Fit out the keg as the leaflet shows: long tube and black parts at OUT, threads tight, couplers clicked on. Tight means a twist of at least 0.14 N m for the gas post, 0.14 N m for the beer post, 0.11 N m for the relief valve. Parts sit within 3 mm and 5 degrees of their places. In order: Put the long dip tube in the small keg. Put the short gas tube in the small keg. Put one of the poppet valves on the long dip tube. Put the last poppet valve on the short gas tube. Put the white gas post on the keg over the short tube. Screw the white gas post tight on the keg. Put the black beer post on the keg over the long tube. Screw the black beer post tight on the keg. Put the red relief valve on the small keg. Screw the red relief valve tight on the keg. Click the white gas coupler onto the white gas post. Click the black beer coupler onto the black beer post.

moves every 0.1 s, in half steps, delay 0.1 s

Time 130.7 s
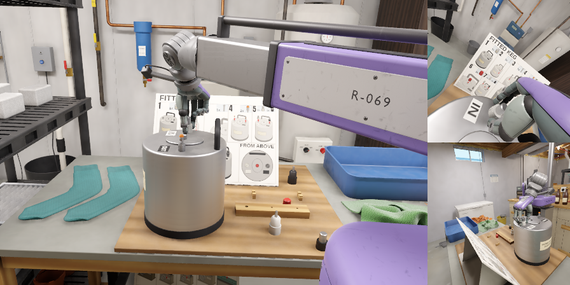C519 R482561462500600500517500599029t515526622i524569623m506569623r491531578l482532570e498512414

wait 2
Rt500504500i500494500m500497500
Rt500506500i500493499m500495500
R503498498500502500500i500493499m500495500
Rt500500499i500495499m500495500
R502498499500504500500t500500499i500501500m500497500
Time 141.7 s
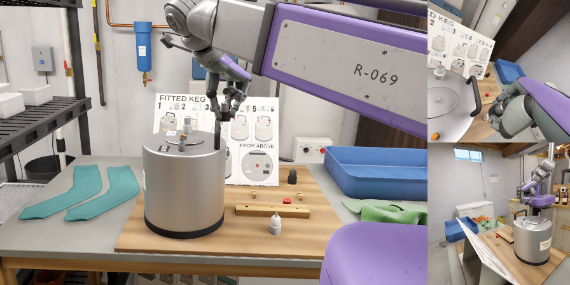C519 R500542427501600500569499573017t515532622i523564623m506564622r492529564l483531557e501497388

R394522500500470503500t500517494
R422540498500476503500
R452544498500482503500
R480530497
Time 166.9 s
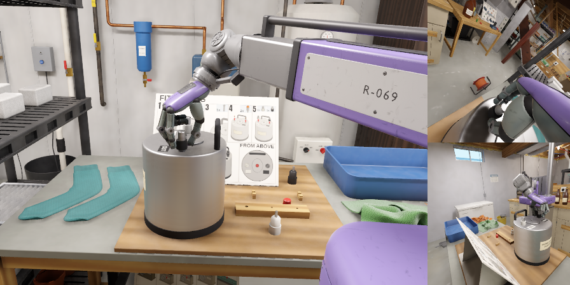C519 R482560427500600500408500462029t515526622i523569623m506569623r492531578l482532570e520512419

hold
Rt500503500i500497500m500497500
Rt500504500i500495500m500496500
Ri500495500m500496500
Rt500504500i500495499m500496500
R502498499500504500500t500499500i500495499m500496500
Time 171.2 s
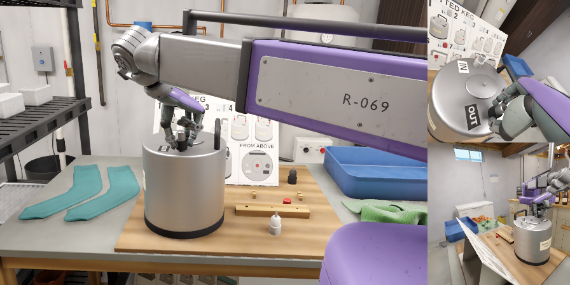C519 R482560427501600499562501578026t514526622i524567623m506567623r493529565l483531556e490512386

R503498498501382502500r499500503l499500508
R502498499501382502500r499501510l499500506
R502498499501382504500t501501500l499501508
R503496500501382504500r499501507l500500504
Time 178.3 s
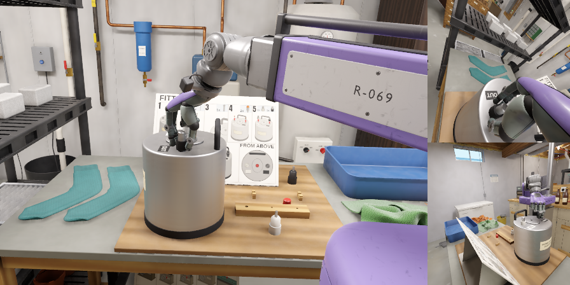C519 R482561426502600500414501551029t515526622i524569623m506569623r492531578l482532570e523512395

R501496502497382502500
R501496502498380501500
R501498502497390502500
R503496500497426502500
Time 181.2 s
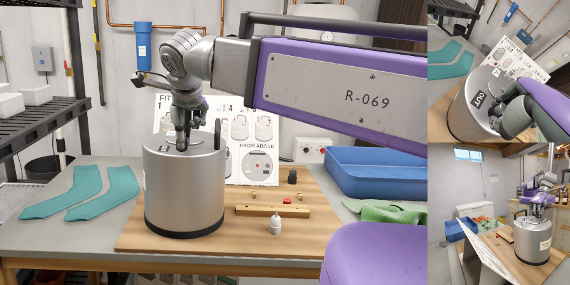C519 R482561427499600500522501597017t515531621i524563623m506562623r492528566l483531557e497512383

R500498500499616498500
R500498500499614498500r500501497l501500500
R502496499499614498500
R502496499498592497500
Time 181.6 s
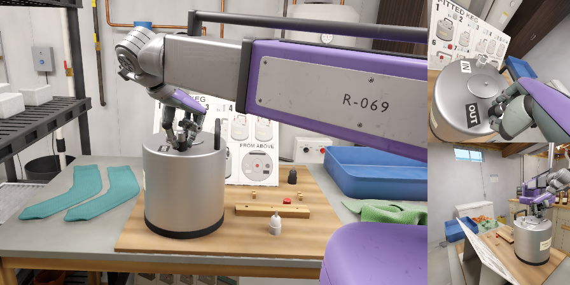C519 R482561427499600501585501553017t515531622i524562623m506562623r492529565l483531557e480512395

R502496499498552497500
hold
hold
Rt502511496i498494498m500493497
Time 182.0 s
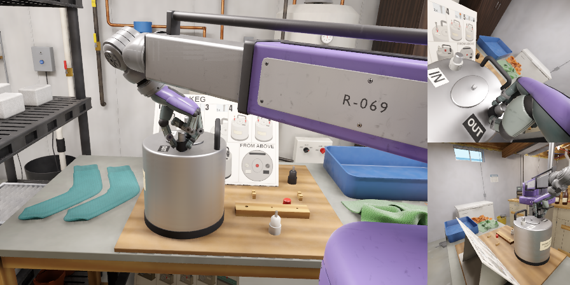C519 R482561427500600500597500523017t515531622i524562623m506562623r492529564l483531556e476512400

Rt501508498i499495499m500494498
Rt500503499i500498499m500498499r500500499
R502498499500498500500t500501500i501500500m499500500r500500501
R502498499500490500500t500500499i500501500m500501500r499500500
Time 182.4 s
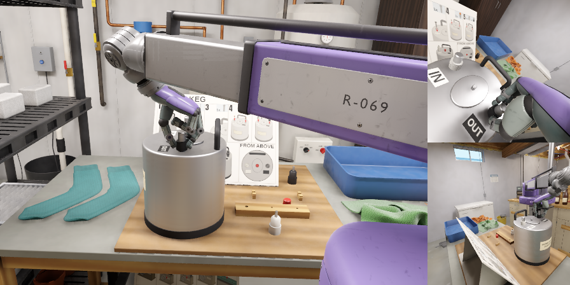C519 R482561427500600500597500524019t515529622i525563623m506563623r493529564l483531556e476512400

R502498499500476500500r500500499
R502498499500442503500t500499500i499501500m500501500r500500499
R502500499500408503500t500497500i500503500m500503499
R503498498500388500500t500495500i500504500m500504499
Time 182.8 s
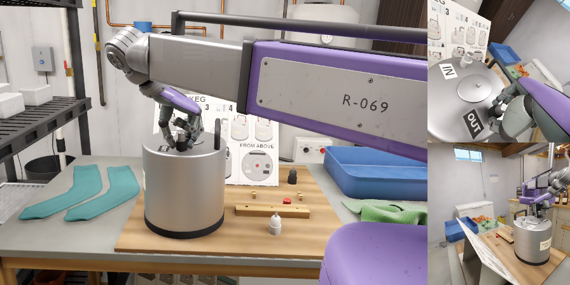C519 R482561427499600499582501557023t515528622i524565623m506566623r493529565l483531556e482512393

R502498499502384499500t500497500
R502498499501380502500t501500500i500502500m500503500r499501506l500500506
R503498498501380502500t500501500m500501500r499501507l499500505
R503498498502382503500r499500504l499501509
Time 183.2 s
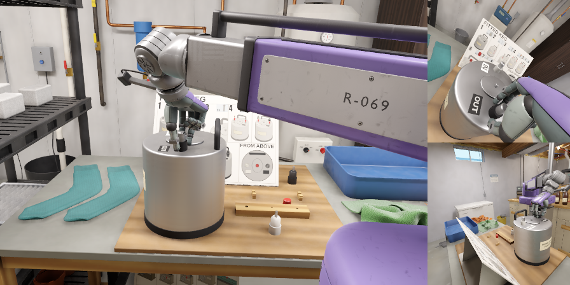C519 R482561427501600498517501599029t515525621i524569623m506569623r492529570l483531561e500512383

R503498500502382503500i499500500r500501503l500500505
R503498500501382504500r500501503l500500503
R503496500500382503500r500501503l500501502
R503496500500384503500r499501503l500501502
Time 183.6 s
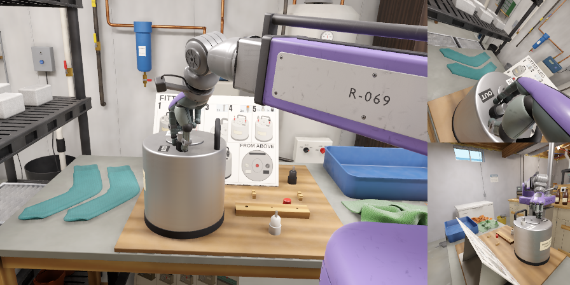C519 R482561426502600499441502581029t515526621i523569623m506569623r492530574l482531566e518512388

R503496500500382503500r499501503l500501502
R504496502498382504500l500501502
R504496502498382504500r500500502l500501502
R501496502497380502500
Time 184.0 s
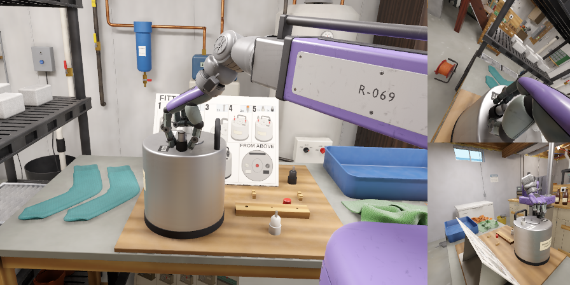C519 R482561427501600501401501514029t515526621i523569623m506569623r491531577l482532568e524512405

R500498500497388502500l500500502
R501498502497426502500l500500502
hold
hold
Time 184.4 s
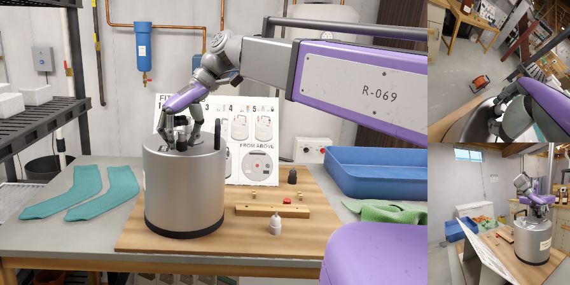C519 R482561427500600501408500462029t515526621i523569623m506569623r491531578l482532570e520512419

hold
R503498498500500500500t500503500i500497500m500497500
Rt500504500i500495500m500496500
Ri500495500m500496500
R502498499500502500500t500503500i500495499m500496500
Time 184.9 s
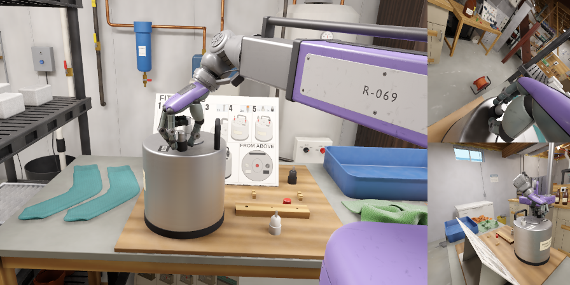C519 R482561427500600500408500462023t515528622i523565623m506566623r491531579l482532570e520512419

R502498499500504500500t500499500i500494499m500496500
R503498498500506500500i500499500m501500500
R503498498500518500500t501507498i500497500m500498499r500500498l501500500
R503498498500536500500t502514496i499493498m499494497r500499496l501499497
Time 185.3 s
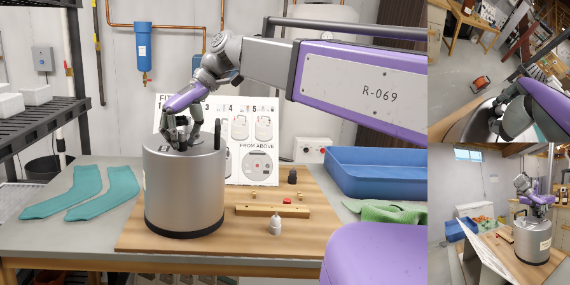C519 R482561427500600500406500465022t515528622i524563623m507565623r491531578l482532570e521512418

R503498498500568500500t502518494i498490497m499491496l502499496
R502498499500594500500i498491498r500499496l502499496
R502498499500612500500r500499496l502500496
R502496499503616500500r500499496l501499496
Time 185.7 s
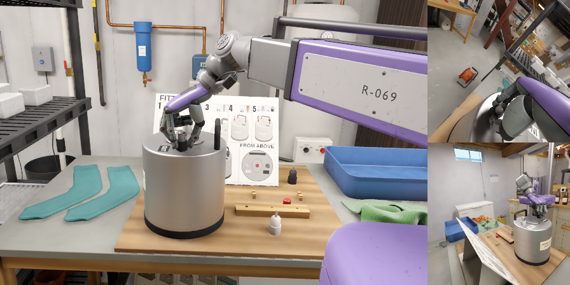C519 R482561427501600499401501514017t514531621i524562623m506563622r491530575l483531565e524512403

R503496498503616500500t503515495r500499496l501499496
R503498498503614500500r500499496l500499496
R503498498502614499500i499491498r500499496
R502496499502614499500r500499496l500500498
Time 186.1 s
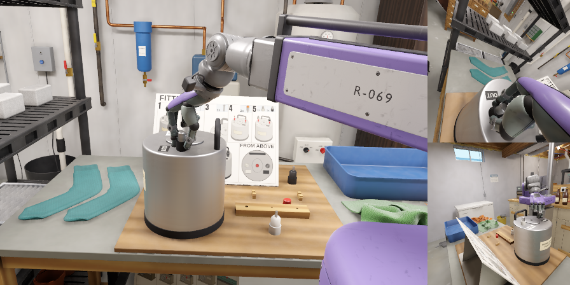C519 R482561427500600499439501580017t514531621i524562623m506564622r491529570l484530560e517512387

R503496500502616499500m500491497r500500496
R504496499503616498500
R503496498502616496500m500492497r500500496l500501499
R502496499500616497500
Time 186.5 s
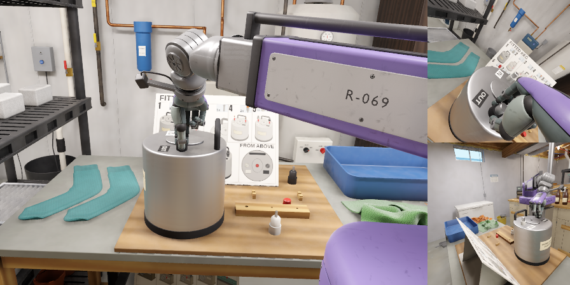C519 R482561427499600499512501599017t515531621i525562623m506563622r492528567l483530558e500512383

R502498499500616497500
R503496498500616497500
R503496498499616498500
R502496499499610498500
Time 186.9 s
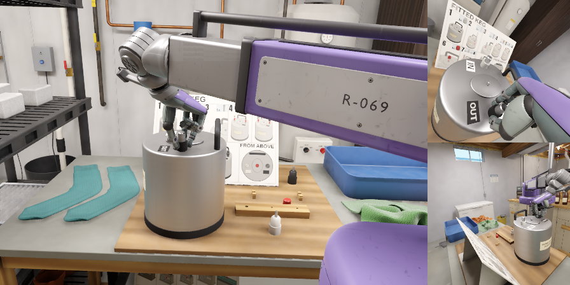C519 R482561427499600500579500561017t515531621i525562623m506563622r492528565l483531556e481512393

R502496499499572498500
R503496498499530498500
R503496498
hold
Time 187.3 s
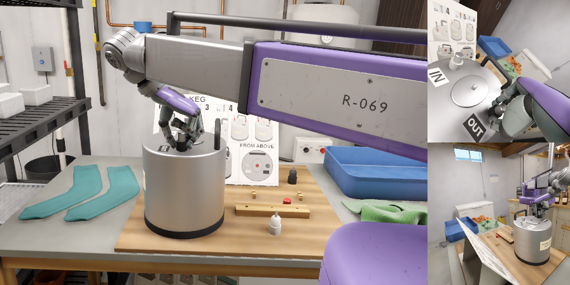C519 R482561427500600500597500523017t515531621i525562623m506563622r492528565l483531556e476512401

hold
Rt501508498i499495499m500497499
R503496498500496500500t501500500i500501500m500499500r500500499l501500500
R503498498500488500500t500499500m500501500r500501500l500500499
R502498499500476500500i500501500r499500500l499500500
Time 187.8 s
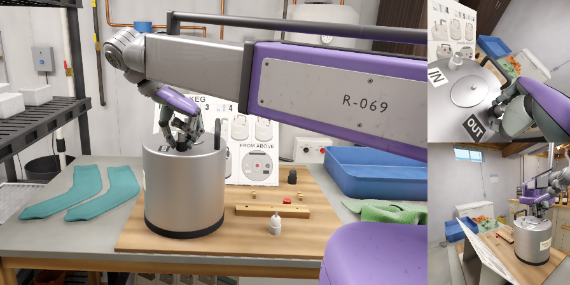C519 R482561427500600500597500526020t516529622i525563623m506563622r492528565l483531556e476512400

R502500499500442500500t500500499i500501500m500501500r500499500l500500501
R502498499501408502500i500501500m500502500r500499500l500500501
R503498498501386502500t499497500i500504500m500504500
R502498499501382502500
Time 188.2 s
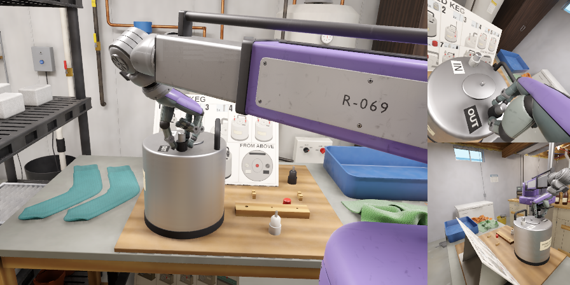C519 R482561427500600499570501571023t515528621i525565623m506566622r492528566l483531556e486512389

R502498499501380502500t500498500m500502500r500501501l500500502
R502498499501380502500i499503499r500502505l500501505
R503498498501380502500m500501500r500501505l500500506
R503498500501382502500t500500501i499501500r500502508l500501509
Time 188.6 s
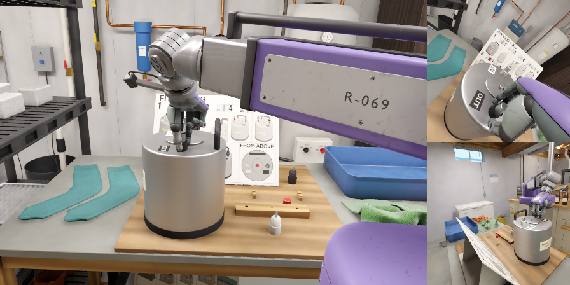C519 R482561426501600498497502600028t515526621i524569623m506568622r492529570l483531561e505512383

R503496500502382503500r500502507l500500505
R503496500501382504500l500500505
R503496500501382504500r500501503l500501505
R504496502500382503500
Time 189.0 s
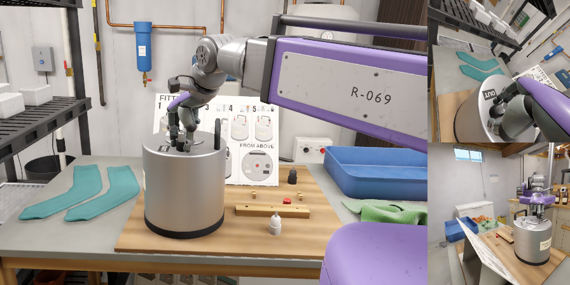C519 R482561426502600499426502567029t515526622i524569623m506569622r492531577l482531568e520512391

R502496503500382503500
R501496502498382504500
R501496502498382504500
R503496500498388504500l500500501
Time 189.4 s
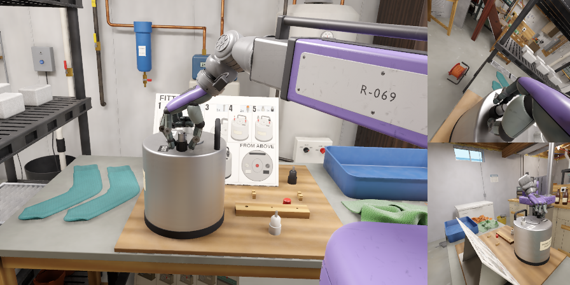C519 R482561426501600501400501494029t515526622i524569623m506569622r492531578l482532570e523512410

R503496500498426501500
R503498500498466501500
R502498499
hold
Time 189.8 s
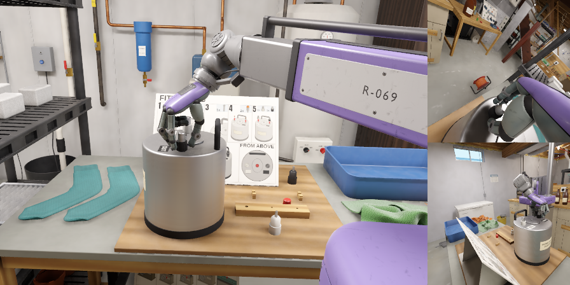C519 R482561427500600501408500461029t515526622i524569623m506569622r492531579l482532570e520512419

hold
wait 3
R502500499
hold
hold
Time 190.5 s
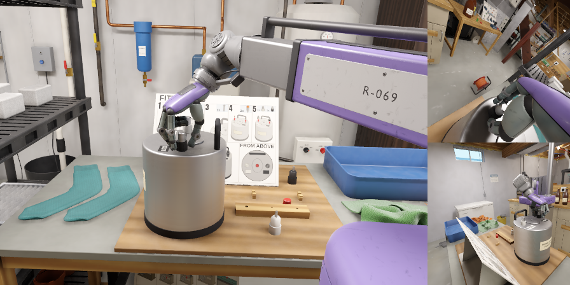C519 R482561427500600500408500462029t515526622i524569623m506569622r492531579l482532570e520512419

hold
Rt500504500i500494500m500498501
Rt500506500i500493500m500496501
Rt500506500i500493499m500496500
R502498499500502500500t500501500i500494499m500494500
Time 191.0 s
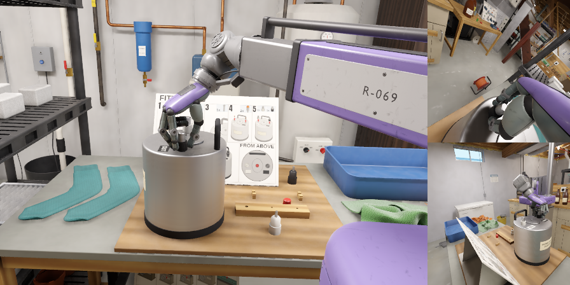C519 R482561427500600500408500462021t515529623i524564623m506566623r492531579l482532570e520512419

R502498499500504500500i500499500m500494500
R502498499500508500500t500506498i499499500m500498499
R503498500500518500500t501516495i499495499m499496497r500499496l501500498
R503498500500534500500t502520493i499492498m499493496l501499496
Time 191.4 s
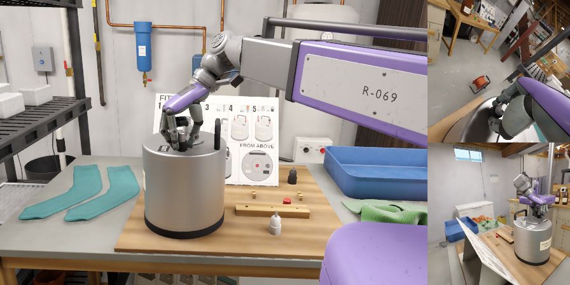C519 R482561427500600500405500467019t515530622i524563623m506564623r492531578l482532570e520512418

R502498499500560500500t502518494r500499496l502499496
R500498497500582500500i498491497m500493497r500499496l501499496
R500496497501596502500t502518494i498490498r500499496l501499496
R502496499503600500500t503520493i498490498m500491497r500499496l501499496
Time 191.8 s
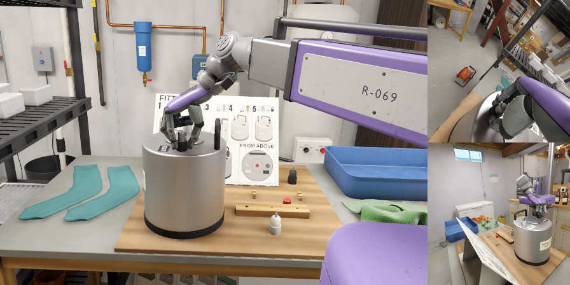C519 R482561427501600499401501517017t514531622i524562623m506563622r492530573l483531564e524512405

R502496499503598500500t504522491i498489497m500490496r500499496l501500496
R502498499502598499500t505523491i498488497r500499496l501500497
R502498499502598499500r500499496l500500498
R502496499502598499500i497488497r500499496l500500498
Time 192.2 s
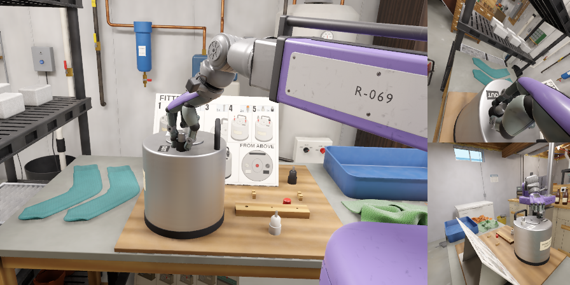C519 R482561427501600499433501574016t514532622i525562623m506563622r492529569l484530559e520512390

R502496499503598500500
R502496499503594500500m499489496r500500496l500501499
R502496499502574499500
R503496500500552497500
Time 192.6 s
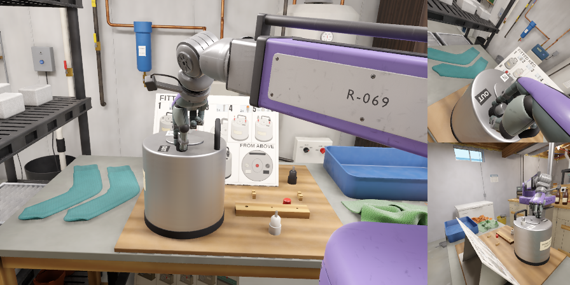C519 R482561427499600499488500599016t514531622i524562623m506563623r492528565l483531557e508512383

R503496500500538497500
R502496499502534499500t505520492i498490497m500492496r500501498l501500500
R502496499500532500500t505517494i498492498m500494497
R503496500500532500500m500493497
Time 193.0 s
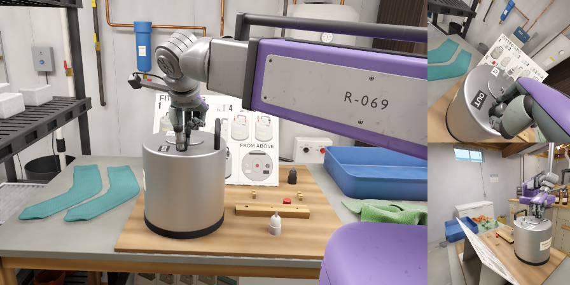C519 R482561427499600500512500599017t513531622i524562623m506563623r492529564l483531557e502512382

R503496500499532498500t506519493i498490498m500491497
R503498500499532498500t507521492i498489497m500490496
R503498500500522500500t507523491i498487497m500489496
Rt508523491
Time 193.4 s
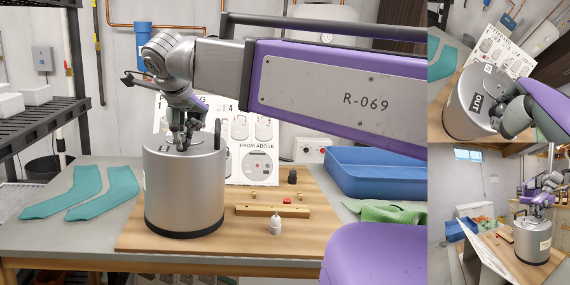C519 R482561427500600500531500595016t512531622i524562623m506563623r493529564l483531556e497512383

hold
Rm499489495
hold
R503496498499508498500t510524490
R503496498499520498500
R502496499500530500500
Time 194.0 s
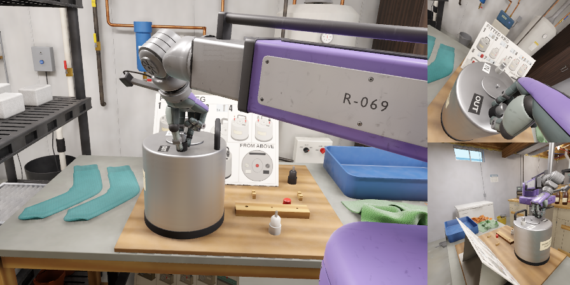C519 R482561427500600499535500594016t513531622i524561623m506563622r493529564l483531556e495512384

R503496498500536500500
R503496498500530500500
hold
hold
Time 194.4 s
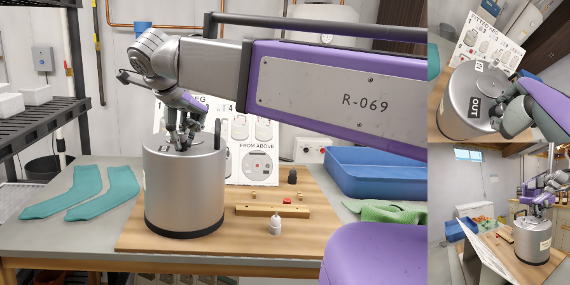C519 R482561427500600500553500585016t512531622i524561623m505563623r493529564l483531556e491512386

Rt512524490
hold
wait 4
R503498498500516500500
R503498498500526500500
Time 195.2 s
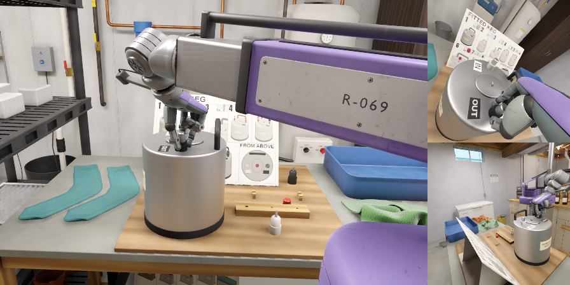C519 R482561427500600500553500584016t513531622i525561623m505563623r493529564l483531556e490512386

R502496499500522500500t513524490i496487496
hold
hold
hold
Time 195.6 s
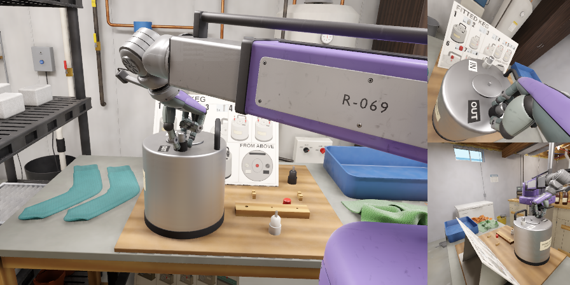C519 R482561427500600500563500578016t513531622i524562623m505563622r493529564l483531556e488512387

R502498499500502500500
hold
Rt507512496i499493498m500495498
Rt500499500i501500500m500499500r500500501
Ri500501500m500501500r500500499
Rr500500499
R503484500t501500500i499501500m500501500r500500499
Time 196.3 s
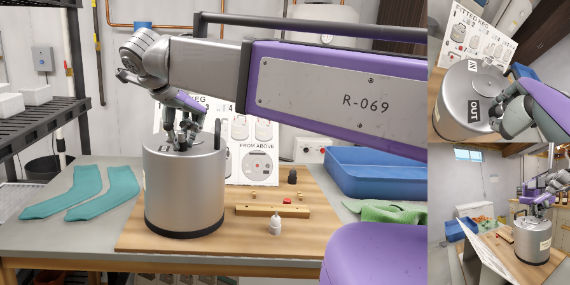C519 R482561427500600500563500578020t513529622i524564623m505565623r493529565l483531556e488512387

R503462500t501499500
R507434503500494500500t501495500i499504500m500505500r500500501l500500501
R515416507500484500500t501492500i500508500m500508500r499500503l499500502
R535414517500472500500t501494500i500506500m501506500r499501509l499500508
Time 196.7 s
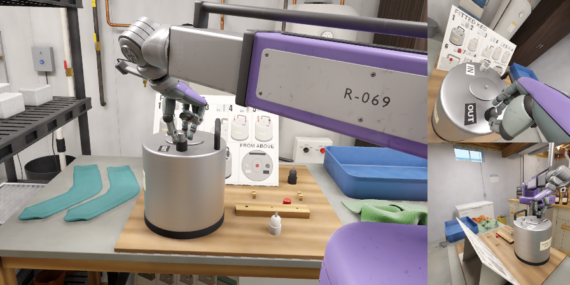C519 R482553427500600500561500579027t514526622i523567623m505568623r493529565l483531557e489503388

R556426529500464500500t501498500m501502500l500499508
R574450540500460500500r499502508l500501509
R583476543500458500500l500502507
R583498543503458500500r500501503l500502504
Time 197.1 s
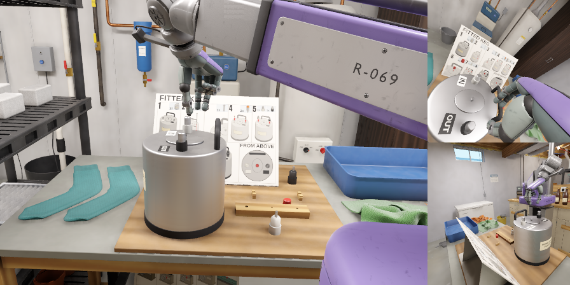C519 R493540434500600499540501592034t515523622i524572623m506572623r491530576l483531567e506495391

R580514538503458500500l500501502
R575526535501458502500l500501502
R568534532500458500500
R563538529501458502500
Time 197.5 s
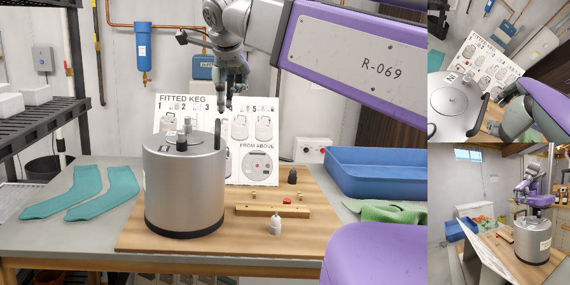C519 R508543441500600499512501599034t515523622i524572623m506572623r492531578l482532570e526499394

R559538527503458500500l500500501
R556540523503458500500
R554544523500458500500
R551546522500458500500
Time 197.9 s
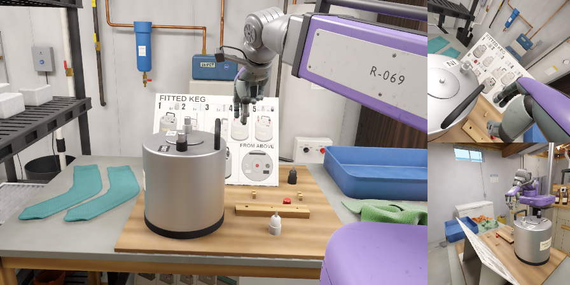C519 R519551447500600500483500599034t515523622i524572623m506572623r492531578l482532570e541506399

R550546521500458500500
R547546518501458502500
R547548518501458502500
R546550519500458500500
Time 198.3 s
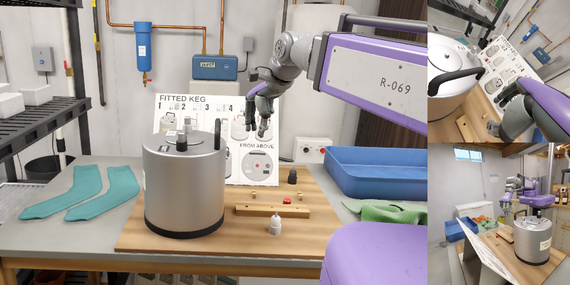C519 R529561451500600500455500589034t515523622i524572623m506572623r492531578l482532570e555514405

R546552519500458500500
R546554519500458500500
R545558517500458500500
R545562517500458500500
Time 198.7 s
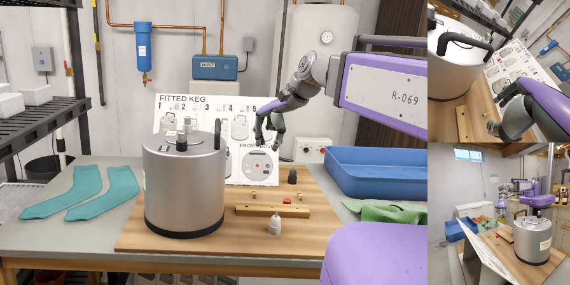C519 R537572455500600500432500573034t515523622i524572623m506572623r492531578l482532570e566522414

R546566519500456500500
R547570518500458500500
R547578518500458500500
R546584516500458500500
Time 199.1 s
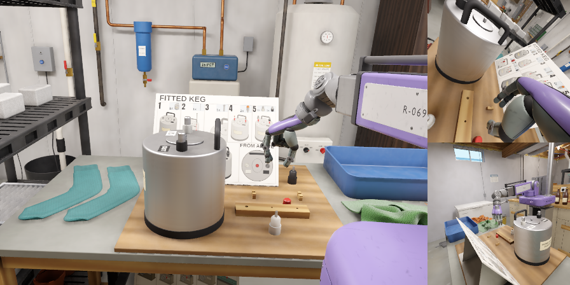C519 R546586459500600500413500550034t515523622i524572623m506572623r492531578l482532570e576534424

R545590517500458500500
R537588513500462500500
R524576510500468500500
R512548503500480500500
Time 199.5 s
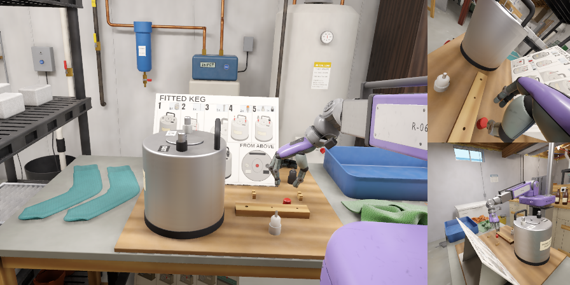C519 R554604462500600500403500525034t515523622i524572623m506572623r492531578l482532570e583549435

R506522501
R503504498500498500500
hold
hold
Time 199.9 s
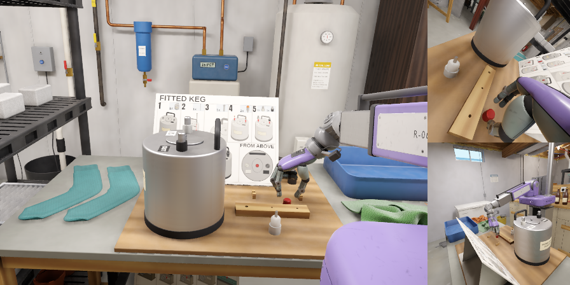C519 R555608462499600500402499518034t515523622i524572623m506572623r492531578l482532570e584552436

R500510497502498499500t500501500
R500524497
R500534497500498497500
R500530500
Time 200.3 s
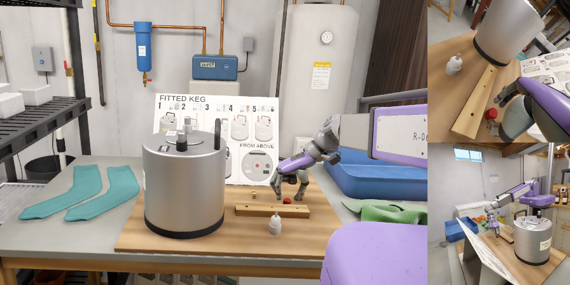C519 R555612462500600500402500517033t515524622i524572623m506572623r492531578l482532570e583555436

R500520500
hold
hold
hold
